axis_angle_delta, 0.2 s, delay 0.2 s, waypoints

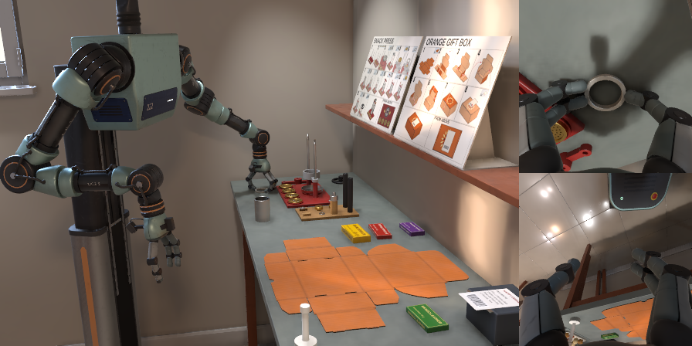R 215 -250 81, 14 0 -99, 0 100 0, 74, tips 0 -46 145, 12 45 147, -12 45 147. L 228 706 0, 0 0 -100, -95 32 0, 47, tips 0 33 130, 12 -31 131, -12 -31 131. Base. Camera 765 -1404 645, -24 94 -25, 97 24 -4

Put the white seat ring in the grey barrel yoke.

right position: 0.0 0.1 0.0; rotation: 0.50 -0.84 -0.20 0.2; gripper: 7.4; thumb: 0.0 0.0 0.0; index: 0.0 0.0 0.0; middle: 0.0 0.0 0.0
left position: 0.1 0.0 1.1; gripper: 3.3; thumb: 0.0 -0.6 -0.1; index: 0.0 0.3 0.0; middle: 0.0 0.4 -0.1
base: 0.0 0.0 -0.1
